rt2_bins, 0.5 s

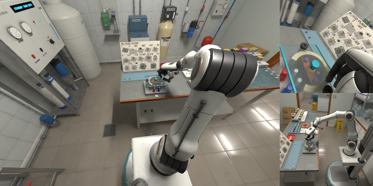R 616 -133 106, 5 3 -100, 81 58 6, 15, tips 23 40 155, 25 92 157, 9 62 105, -14 57 94, -30 55 85. Base. Camera 17 146 671, 63 -7 -77, -11 -99 0

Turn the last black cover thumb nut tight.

0 105 124 128 128 128 128 230 128 128 128 128 128 128 128 128 128 128 128 128 128 128 128 128 128 128
